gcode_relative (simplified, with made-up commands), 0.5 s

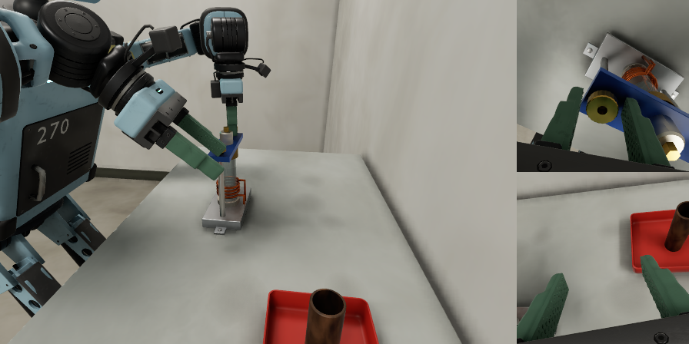R 532 -257 1099, 73 14 -67, 18 -98 -1, 70. L 490 67 1046, 1 2 -100, 27 -96 -2, 38. Base. Camera 636 -626 1251, -11 90 -42, 99 12 1

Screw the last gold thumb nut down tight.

T2 G91 G1 X0.4 Y0.6 Z-0.3 A-0.8 B-0.6 C58.1 S38.2
